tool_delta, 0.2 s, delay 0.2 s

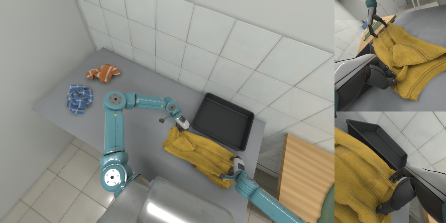R 406 852 125, 0 100 1, 49 0 87, 83, tips 15 -3 124, 21 95 125, 4 95 125. L 150 884 353, 0 100 0, -88 0 47, 0, tips 15 -38 125, 22 -49 125, 4 -48 124. Base. Camera 1692, 6 88 47, 100 -7 0

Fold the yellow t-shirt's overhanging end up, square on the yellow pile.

R501504501501500500456t501529500i500483500m500490500 L500504501t506460478i496526485m501510494 B500500500
